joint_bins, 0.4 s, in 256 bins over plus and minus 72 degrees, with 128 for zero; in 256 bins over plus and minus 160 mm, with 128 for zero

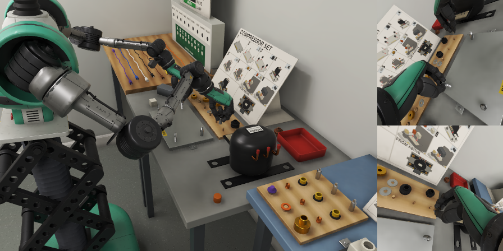R joints 50 25 -51 92 16 -85 60, 582 -112 877, 1 0 -100, 97 -26 1, 2, tips 16 38 124, 24 53 125, 6 58 126, -10 40 63, -21 39 57. L joints 52 46 -60 106 50 -58 18, 511 102 870, 0 -1 -100, -82 58 -1, 2, tips 15 -37 124, 24 -56 125, 6 -53 125, -10 -43 56, -22 -42 51. Torso joints 276. Base. Camera 127 -993 1485, 30 78 -55, 93 -36 -1

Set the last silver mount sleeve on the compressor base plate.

113 147 130 166 130 118 135 0 128 131 127 128 127 128 128 127 128 128 128 125 128 128 126 128 128 128 128 128 128 128 0 128 128 128 128 128 128 128 128 128 128 128 128 128 128 128 128 128 128 128
